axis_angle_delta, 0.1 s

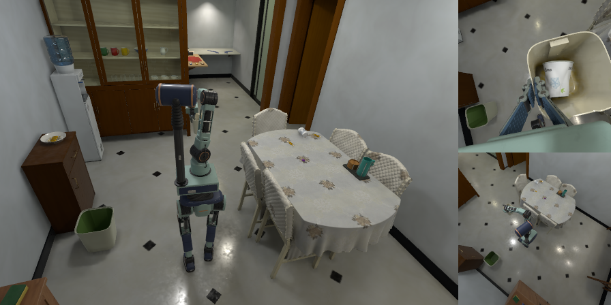R 535 3 1131, 42 -6 -90, -3 -100 6, 3. Base. Camera -1302 152 2031, 81 -21 -55, -22 -97 6

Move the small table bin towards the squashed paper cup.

position: 0.0 0.0 0.0; rotation: -0.82 0.55 0.17 0.1; gripper: 0.0
base: 2.7 1.9 -3.9
